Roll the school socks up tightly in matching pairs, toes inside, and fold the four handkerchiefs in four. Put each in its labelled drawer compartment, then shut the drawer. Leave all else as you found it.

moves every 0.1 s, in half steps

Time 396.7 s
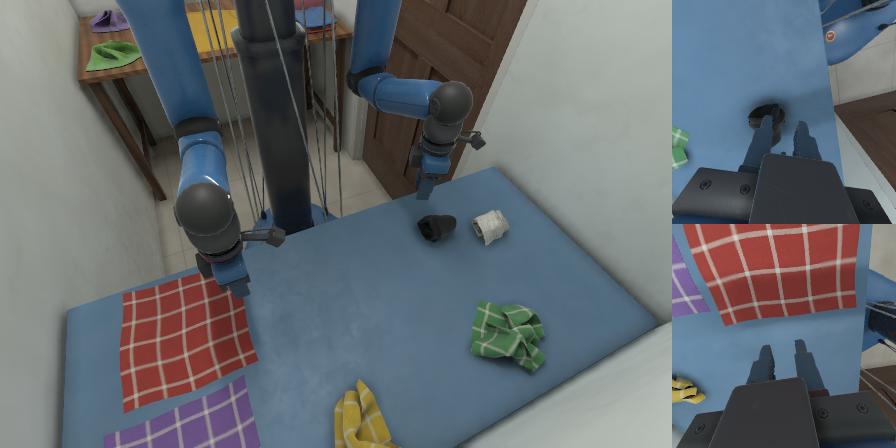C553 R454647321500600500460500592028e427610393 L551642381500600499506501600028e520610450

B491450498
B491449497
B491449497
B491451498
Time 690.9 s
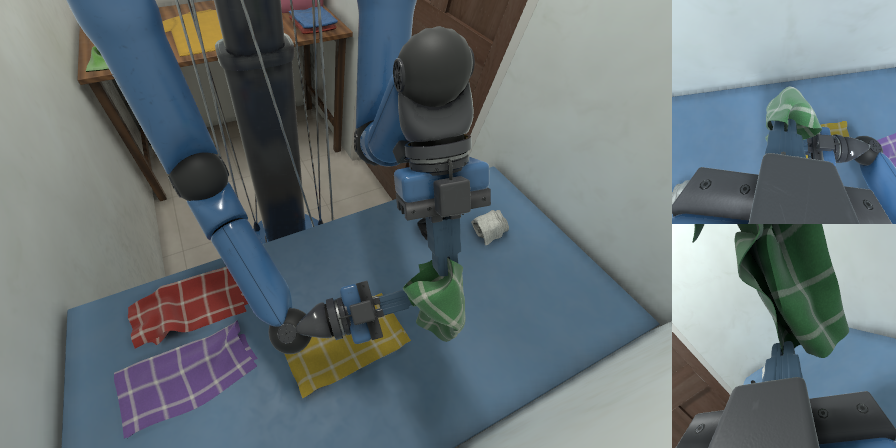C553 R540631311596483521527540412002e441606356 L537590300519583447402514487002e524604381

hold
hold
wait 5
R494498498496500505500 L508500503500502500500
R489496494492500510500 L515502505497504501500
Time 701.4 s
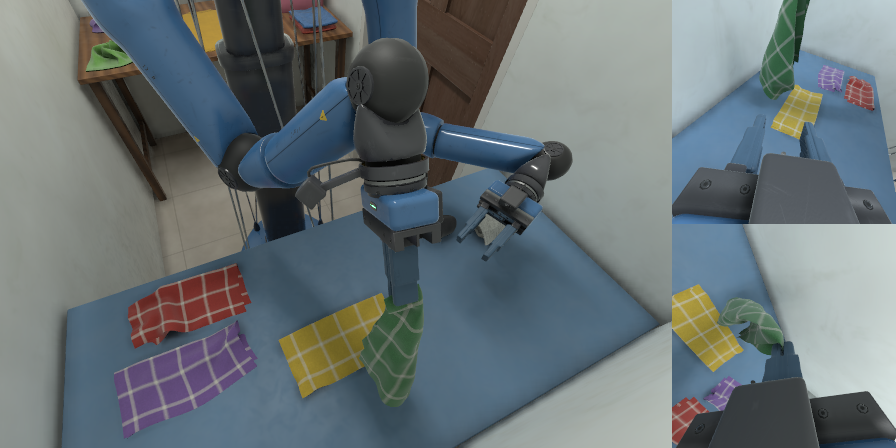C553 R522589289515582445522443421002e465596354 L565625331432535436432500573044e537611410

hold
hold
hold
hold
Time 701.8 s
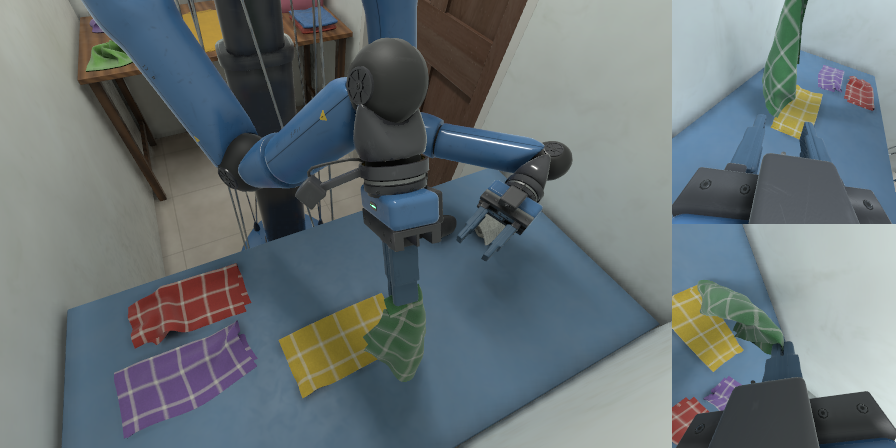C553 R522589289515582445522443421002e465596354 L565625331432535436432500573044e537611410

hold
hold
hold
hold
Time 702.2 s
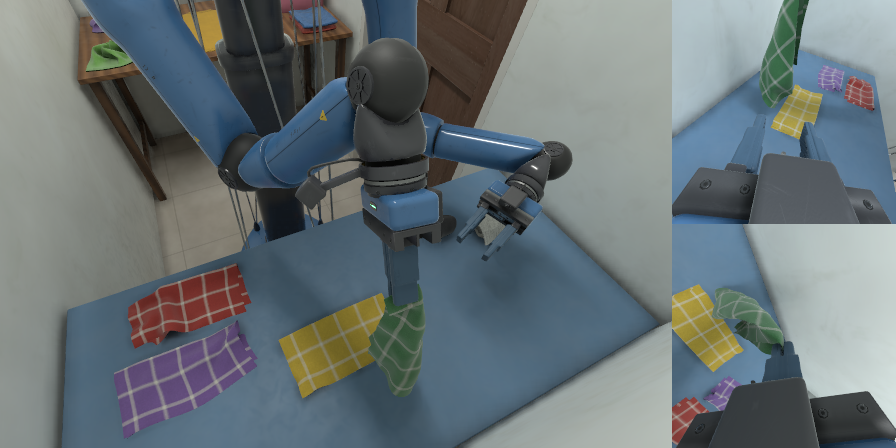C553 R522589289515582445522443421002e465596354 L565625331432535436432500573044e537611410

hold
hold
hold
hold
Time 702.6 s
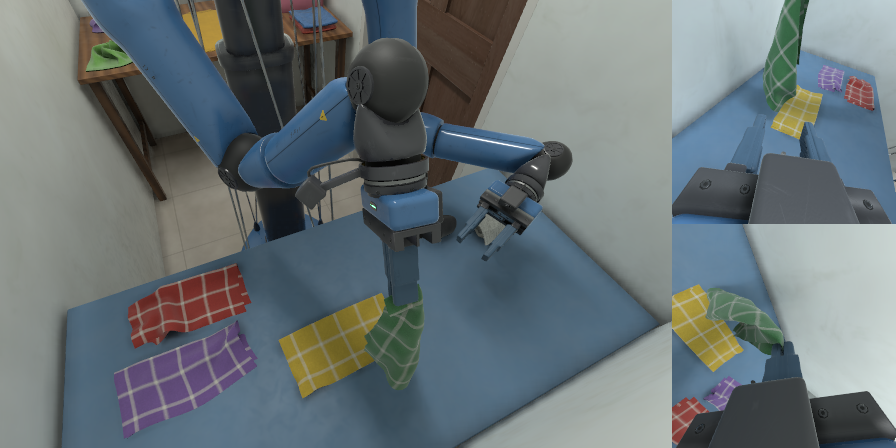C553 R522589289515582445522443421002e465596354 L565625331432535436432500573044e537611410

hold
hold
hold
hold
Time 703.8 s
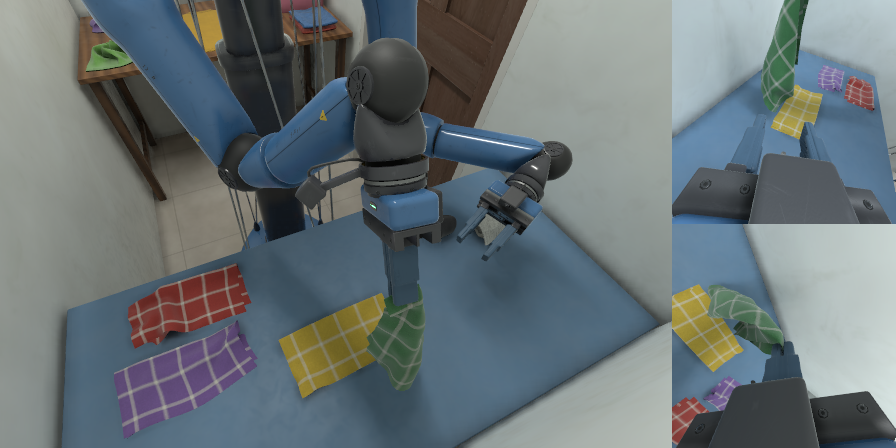C553 R522589289515582445522443421002e465596354 L565625331432535436432500573044e537611410

hold
hold
hold
hold
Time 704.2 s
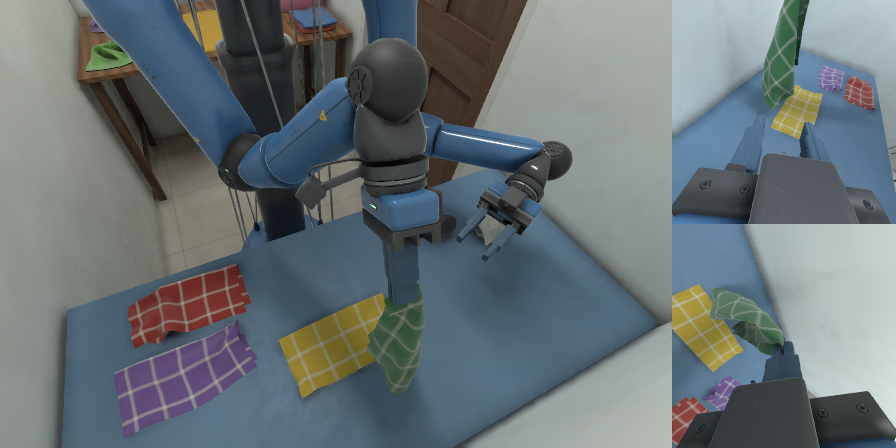C553 R522589289515582445522443421002e465596354 L565625331432535436432500573044e537611410

hold
hold
hold
hold
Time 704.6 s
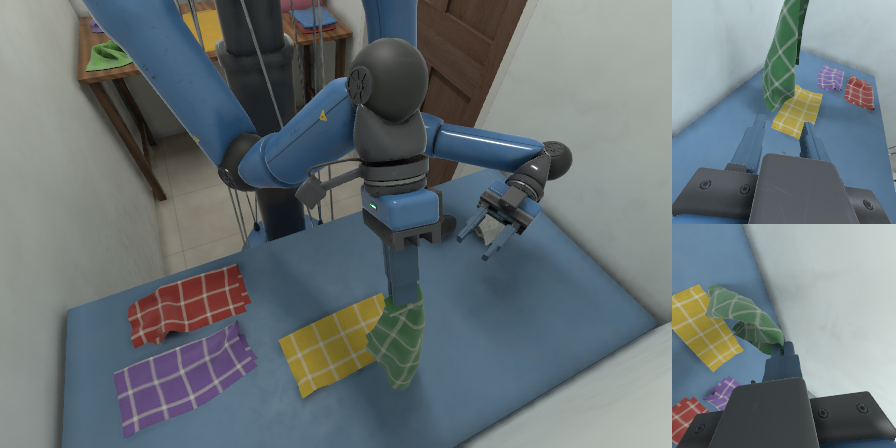C553 R522589289515582445522443421002e465596354 L565625331432535436432500573044e537611410

hold
hold
hold
hold
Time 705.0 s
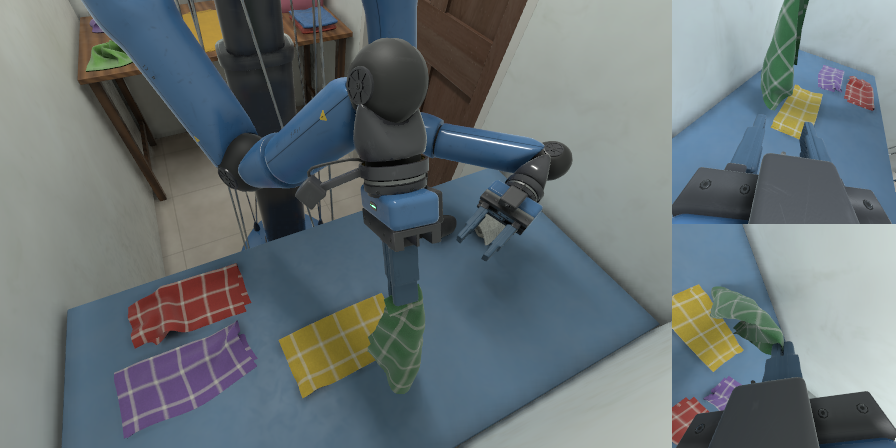C553 R522589289515582445522443421002e465596354 L565625331432535436432500573044e537611410

hold
hold
hold
hold
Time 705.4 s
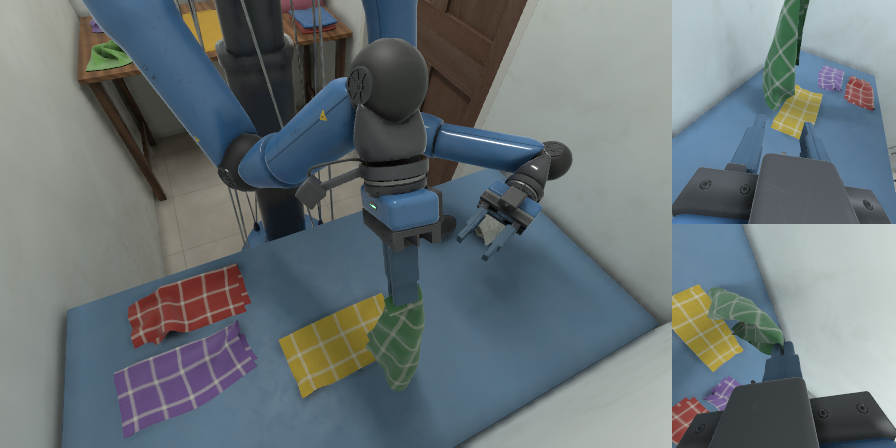C553 R522589289515582445522443421002e465596354 L565625331432535436432500573044e537611410

hold
hold
hold
hold
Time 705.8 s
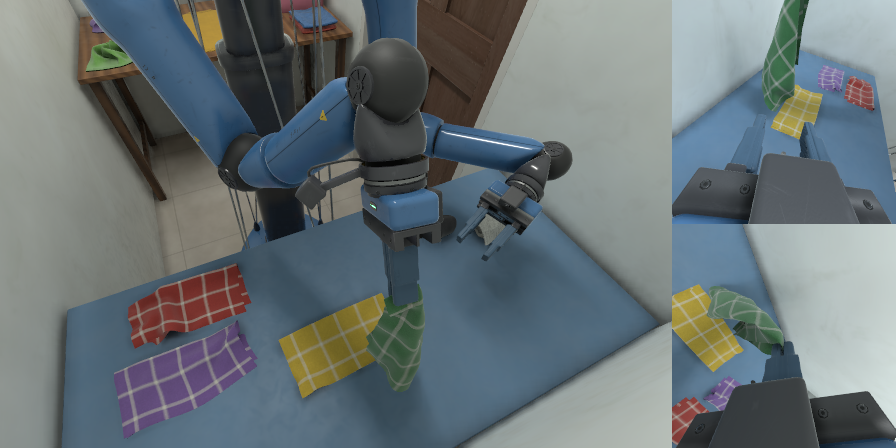C553 R522589289515582445522443421002e465596354 L565625331432535436432500573044e537611410

hold
hold
hold
hold
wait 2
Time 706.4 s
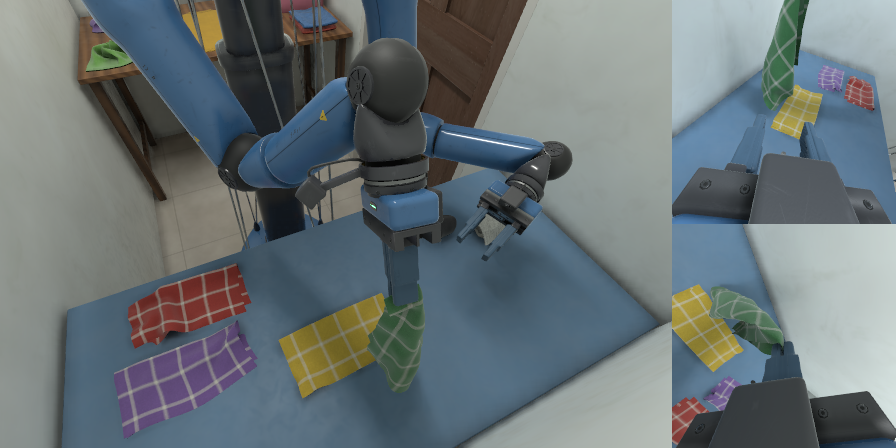C553 R522589289515582445522443421002e465596354 L565625331432535436432500573044e537611410

hold
hold
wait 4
L500500500
R500502500
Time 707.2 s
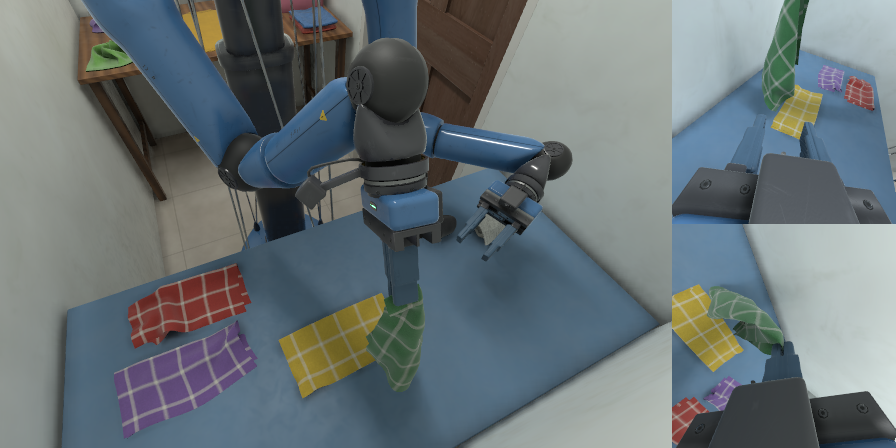C553 R522589289515582445522443421002e465596354 L565625331432535436432500573044e537611410

Re494494504 L500502500e500490500
Re489488507 Le500480500
Re486484510 Le499472502
Re483482511 Le500468500
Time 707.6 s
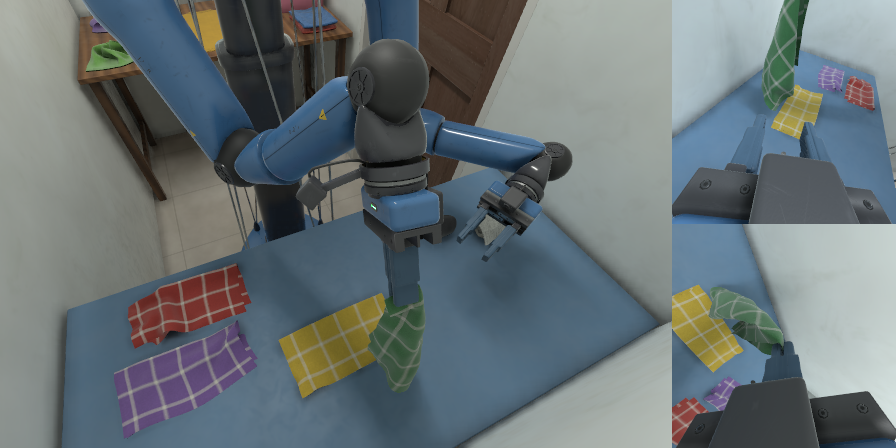C553 R522589289515582445522443421002e463593355 L565626331432534436432500573044e537607410

Re483478511 Le500464500
Re483476513 Le500462500
Re483474513 Le503462499
Re483474511 Le503462499
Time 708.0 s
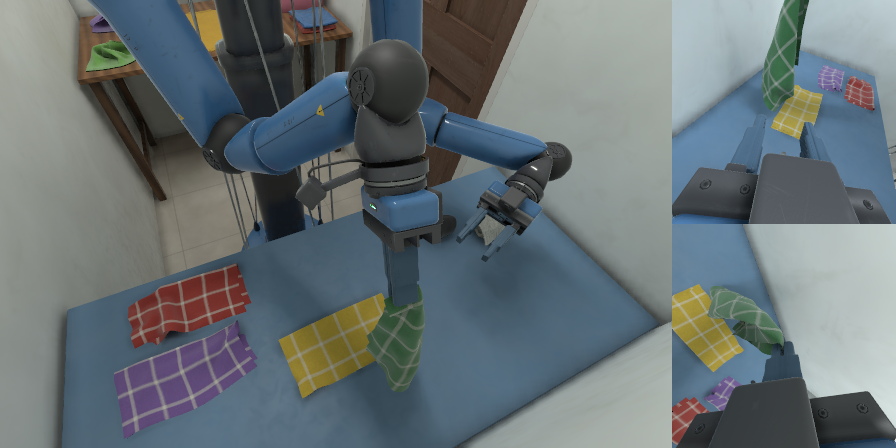C553 R522589289515582445522443421002e459588358 L565626331431534436432500573044e538599410

Re486476510 Le503464499
Re488478509 L500498500e503470499
R498498499e491482507 Le503476499
Re494488504
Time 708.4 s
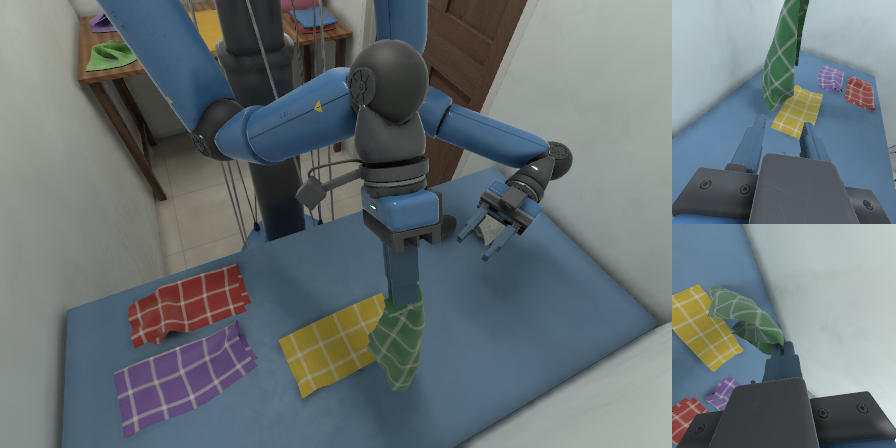C553 R522589289515582445522443421002e457583360 L565625331432535436432500573044e538592410

R500498500
hold
hold
L499498502
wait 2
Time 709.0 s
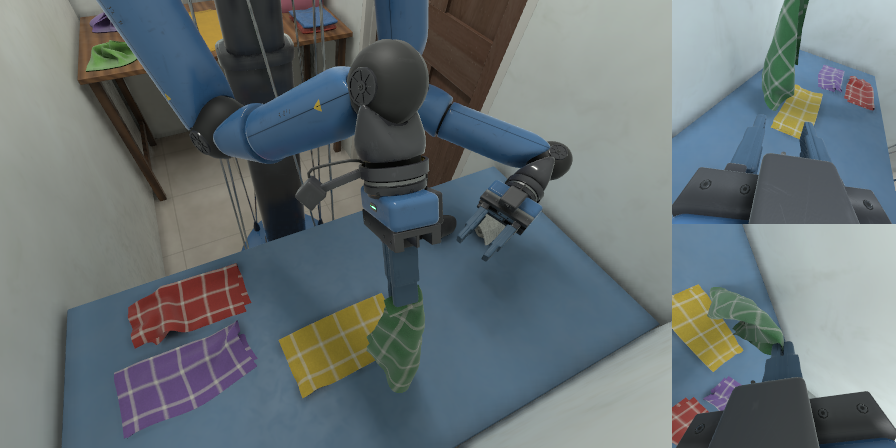C553 R522589289515582445522443421002e456582360 L565625331432535436431500573044e538591410

hold
R497500501499502504500 L494500500
R496500501497504508500 L489502500500498500500
R492500499496506511500 L483502500500494500500
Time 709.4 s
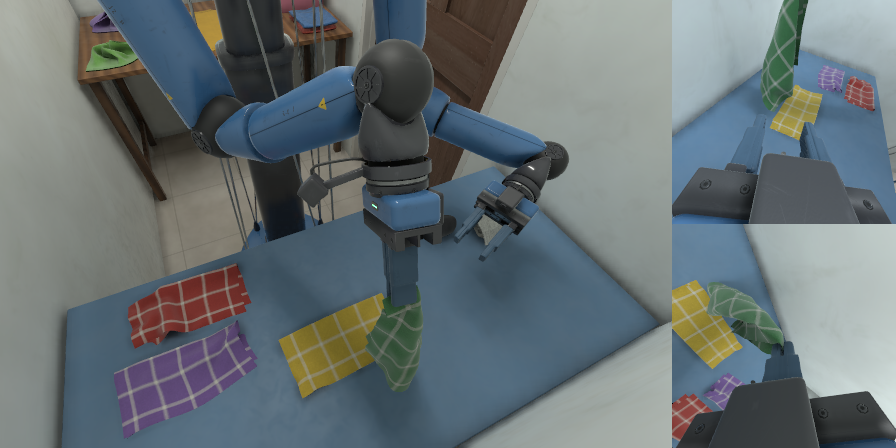C553 R521589289512582444522443421002e457582360 L564626331432535436431500572044e537591410

R489500500495506513500 L479502499501494498500
R489500500495506515500 L475504499501494498500
R487500500494508517500 L472504501503492499500
R487500500495510520500 L470506502503492499500
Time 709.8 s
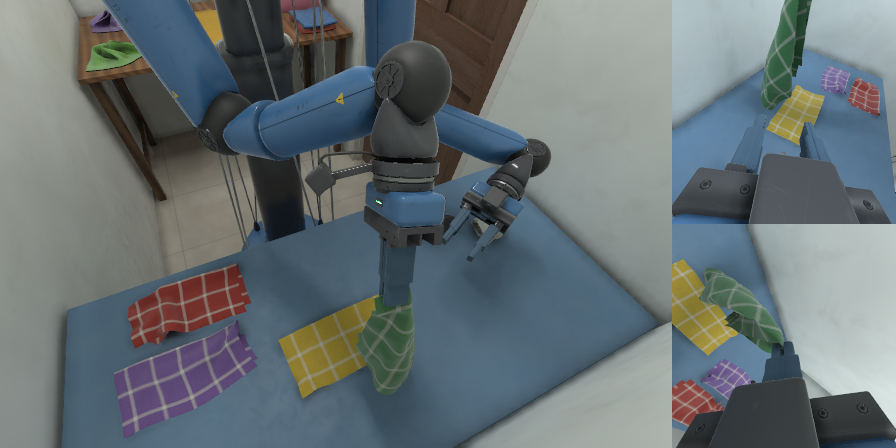C553 R519589289499581441524443422002e459581360 L559627331436536432427500569044e530592414

R487500500495508520500 L470506500501492498500
R487500500493508519500 L471506498501492498500
R487502500493508519500 L470504500503492499500
R487500500494508517500 L471504503503492499500
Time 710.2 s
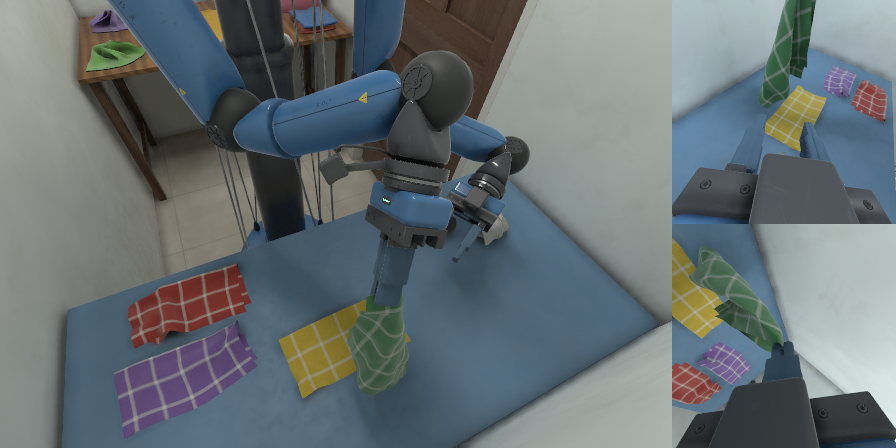C553 R516590289482576438528443423002e463579360 L551628331441538429423500563044e523593419

R487498500494508517500 L472506501501492498497
R487498500495510520500 L470506500500494500500
R487500500495510520500 L470504500502494501500
R487500500494508517500 L472504501503492499500
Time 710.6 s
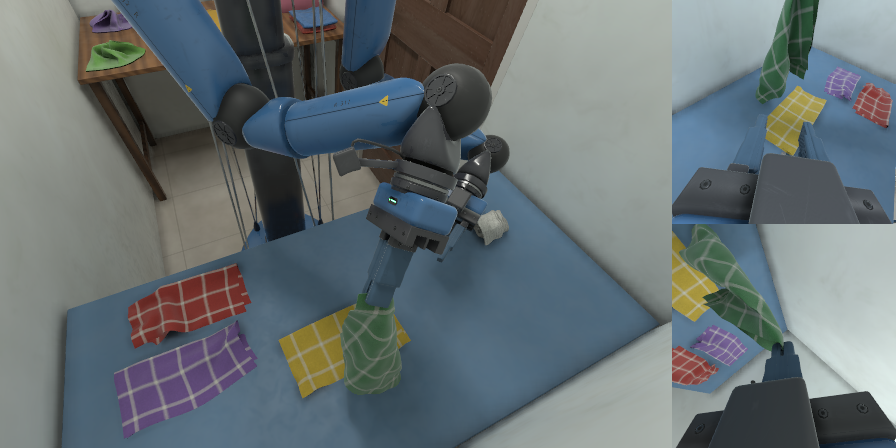C553 R513590289469571437530444423002e466578360 L546629331445539427420499560041e517593424

R487500502494508517500 L472506501501492498500
R487498502495508520500 L470506500501492498500
R487498500495508520500 L470504500501492498500
R489498500494508517500 L472504501503494499500
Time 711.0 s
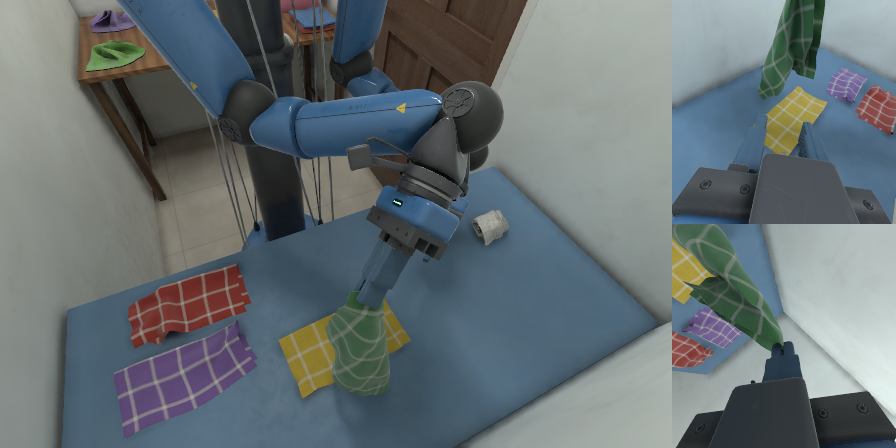C553 R510590289455563437533446423002e468576360 L539631331450541424416500555041e511592430

R491498501495506515500 L477504500503494499500
R494500500496504511500 L483504500500494500500
R494500500497504508500 L489502500
L493500502
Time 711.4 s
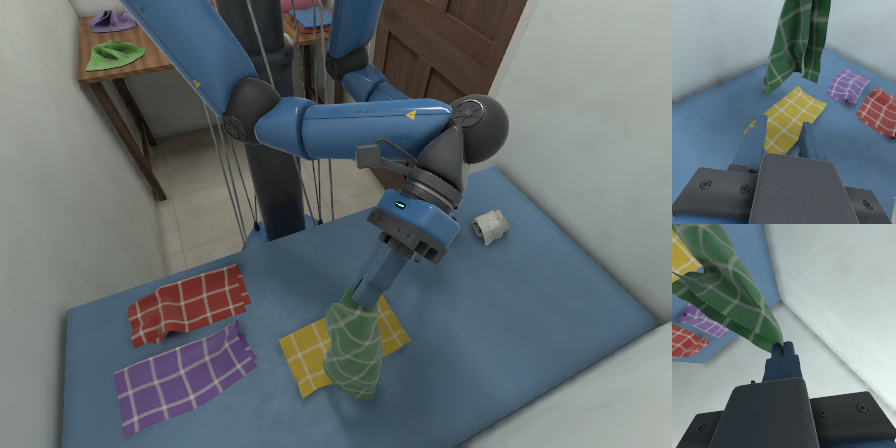C553 R509590289447556437535446423002e470575360 L535632331453542422414500552041e509591434

hold
hold
hold
hold
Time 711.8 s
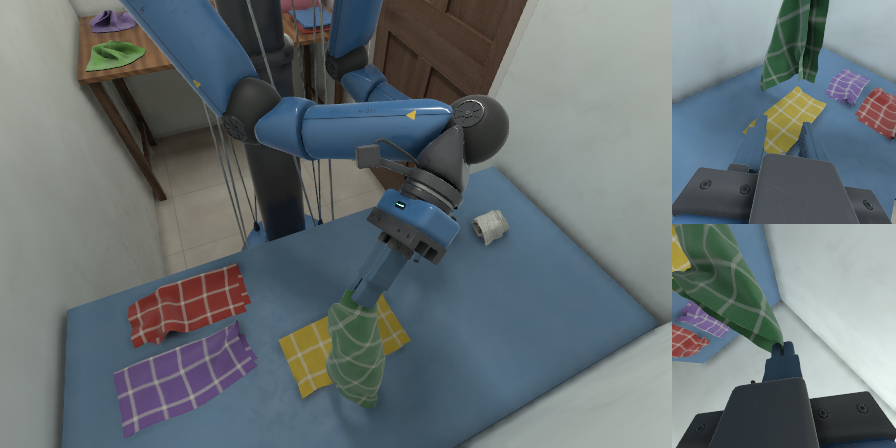C553 R509590289447556437535446423002e470575360 L535631331453542422414500552041e509591434

hold
hold
hold
hold
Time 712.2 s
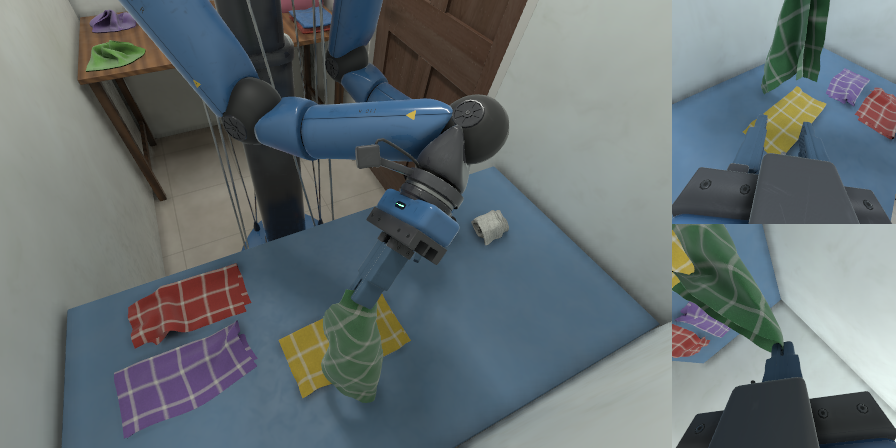C553 R509590289447556437535446423002e470575360 L535631331453542422414500552041e509591434

hold
hold
hold
hold
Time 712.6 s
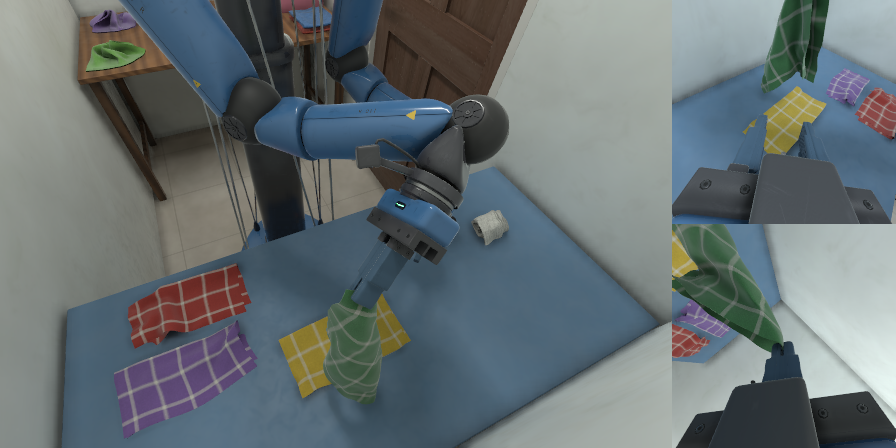C553 R509590289447556437535446423002e470575360 L535631331453542422414500552041e509591434

hold
hold
hold
hold
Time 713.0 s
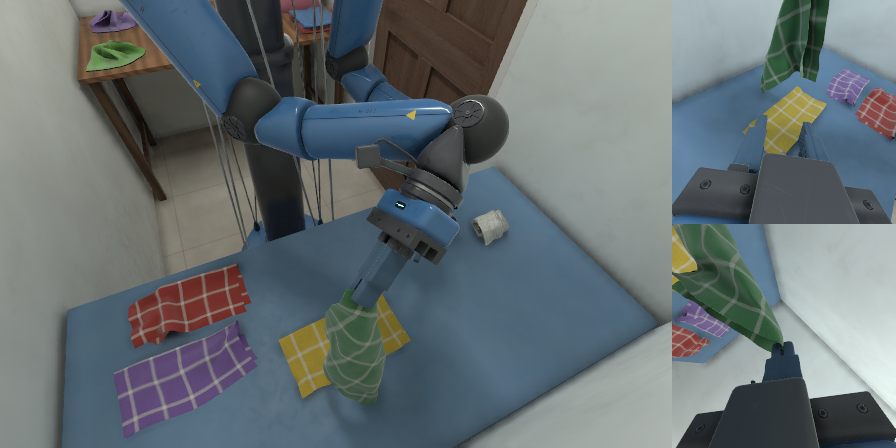C553 R509590289447556437535446423002e470575360 L535631331453542422414500552041e509591434

hold
hold
hold
hold
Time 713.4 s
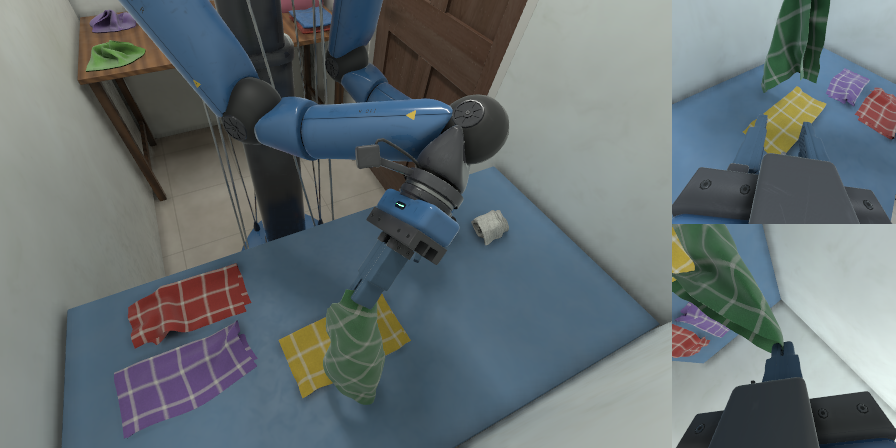C553 R509590289447556437535446423002e470575360 L535631331453542422414500552041e509591434

hold
hold
hold
hold
hold
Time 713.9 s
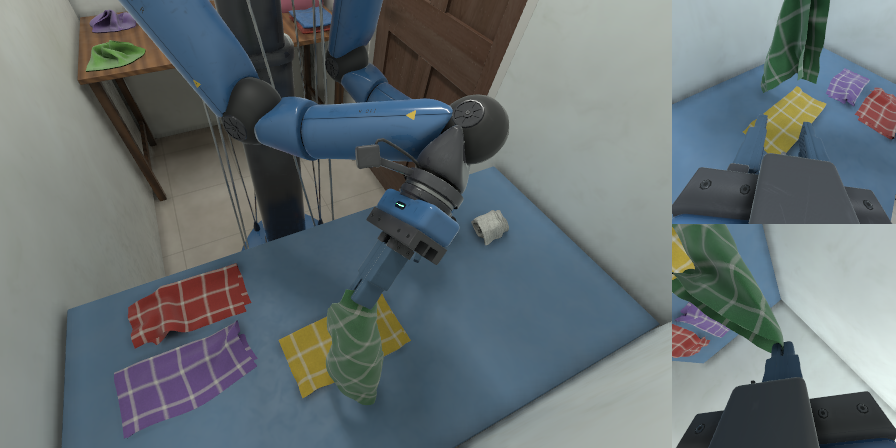C553 R509590289447556437535446423002e470575360 L535631331453542422414500552041e509591434

hold
hold
hold
hold
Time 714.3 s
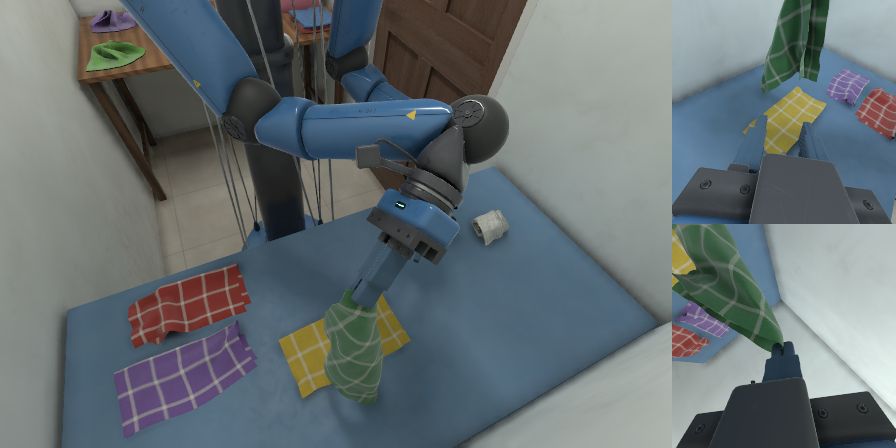C553 R509590289447556437535446423002e470575360 L535631331453542422414500552041e509591434

hold
hold
hold
hold
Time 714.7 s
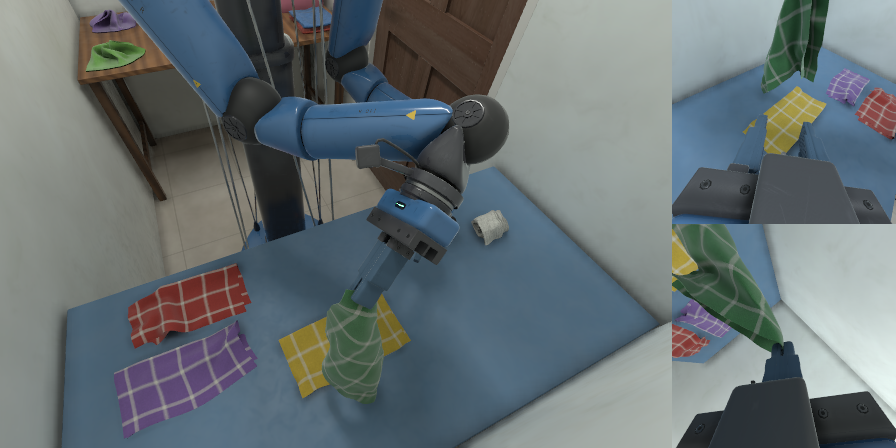C553 R509590289447556437535446423002e470575360 L535631331453542422414500552041e509591434

hold
hold
hold
hold
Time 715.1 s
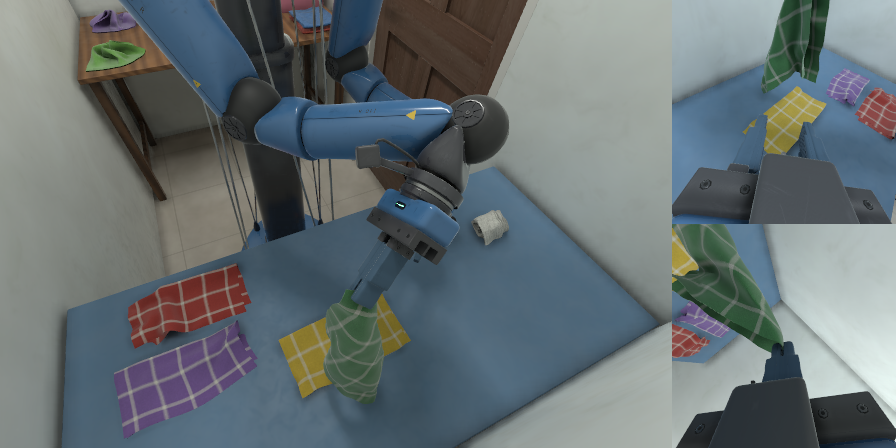C553 R509590289447556437535446423002e470575360 L535631331453542422414500552041e509591434

hold
hold
hold
hold
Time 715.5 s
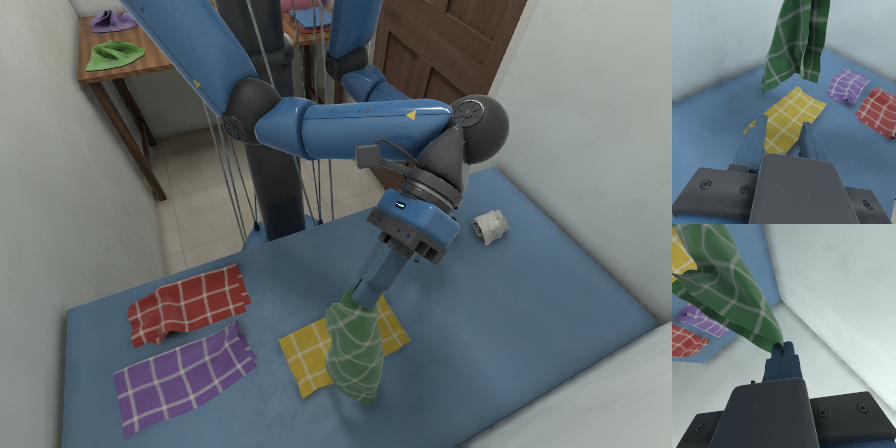C553 R509590289447556437535446423002e470575360 L535631331453542422414500552041e509591434

hold
hold
hold
hold
